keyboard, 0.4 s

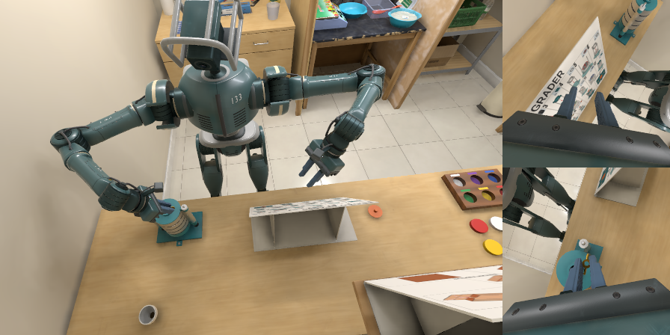R -328 740 343, 33 91 24, 58 0 -81, 14. L 143 662 400, -44 87 -21, -46 -1 89, 34. Base. Camera 983, -5 83 56, 100 6 0

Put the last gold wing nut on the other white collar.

R> d28 f10 w23 x14
